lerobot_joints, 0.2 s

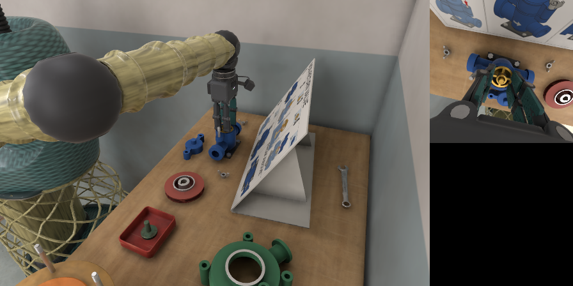R joints 111 21 77 106 108 80 -86, 640 93 103, 0 0 -100, -21 -98 0, 34. Torso joints 466. Camera 798 -665 569, -20 79 -58, 97 22 -4
{"j1.pos": 111.4, "j2.pos": 20.7, "j3.pos": 77.1, "j4.pos": 106.4, "j5.pos": 107.9, "j6.pos": 79.7, "j7.pos": -86.1, "grip.pos": 31, "t1.pos": 465.9}

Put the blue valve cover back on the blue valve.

{"j1.pos": 112.6, "j2.pos": 20.8, "j3.pos": 78.0, "j4.pos": 105.9, "j5.pos": 109.4, "j6.pos": 80.9, "j7.pos": -86.6, "grip.pos": 31, "t1.pos": 466.0}
